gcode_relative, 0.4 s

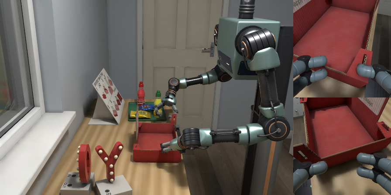R 381 -228 842, 27 74 -62, 95 -32 4, 44, tips 0 -31 129, 12 30 130, -12 30 131. L 362 108 823, 26 -75 -61, -95 -30 -3, 43, tips 0 31 129, 12 -30 130, -12 -30 131. Base. Camera 478 1304 1485, 0 -95 -32, -100 -1 1

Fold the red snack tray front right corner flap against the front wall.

T1 G91 G1 X-17.7 Y18.1 Z-3.3 A0.0 B0.0 C0.0 S44.1
T2 G91 G1 X-0.6 Y0.1 Z0.2 A0.0 B0.0 C0.0 S44.4
